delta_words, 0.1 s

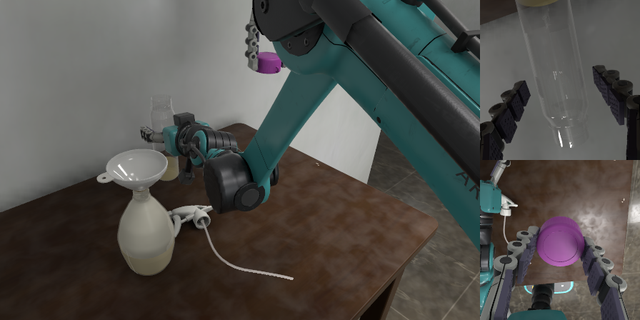R 62 206 715, 0 100 0, 91 0 41, 51. L -158 385 757, -48 26 83, -86 0 -50, 80. Camera 524, 2 52 85, 100 -3 0

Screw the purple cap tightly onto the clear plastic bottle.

R right 0 close 9 L left 5 away 7 tipaway 0
